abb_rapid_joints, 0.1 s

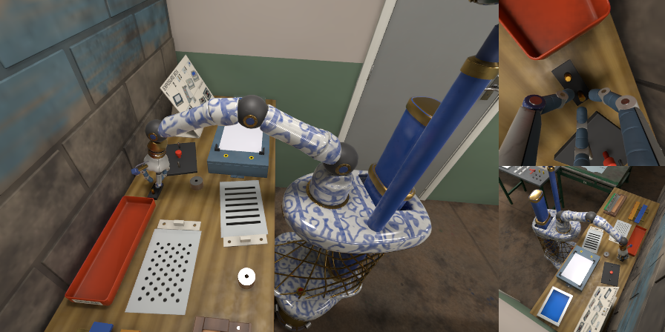R joints 7 56 -5 59 5 52 57, 719 -103 887, 23 -3 -97, 35 -93 11, 26, tips 0 -22 147, 18 10 147, -18 10 147. Torso joints 518. Base. Camera 418 594 1612, -7 -73 -68, -100 6 3
MoveAbsJ [6.6,56.3,-4.8,58.9,5.3,51.5,57.3], vmax, fine, tool0;
g_MoveTo 25.9;
Set_thumb [0.0,-21.8,146.8];
Set_index [17.9,10.3,146.6];
Set_middle [-17.6,10.3,146.6];
Set_torso [518.4];
Set_base [0.0,0.0,0.0];

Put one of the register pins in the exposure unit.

MoveAbsJ [6.6,57.2,-4.7,58.7,5.4,50.5,57.3], vmax, fine, tool0;
g_MoveTo 17.2;
Set_thumb [0.0,-15.8,146.8];
Set_index [13.9,7.3,146.6];
Set_middle [-13.6,7.3,146.6];
Set_base [-0.1,0.2,0.0];
